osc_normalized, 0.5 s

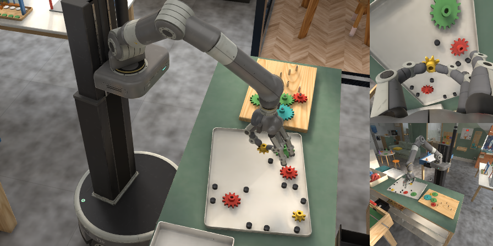R 651 -24 106, 4 0 -100, 99 -13 4, 18, tips 0 -23 158, 30 99 175, 0 18 160, -30 95 176. Base. Camera 950 -1252 1350, -34 66 -67, 89 46 0

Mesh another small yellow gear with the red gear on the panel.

[0.005, 0.748, 0.000, -0.001, -0.009, 0.180, 0.96, 0.000, 0.000, 0.000, 0.000, 0.000, 0.000, 0.000, 0.000, 0.000, 0.000, 0.000, 0.000, 0.000, 0.000, 0.000]
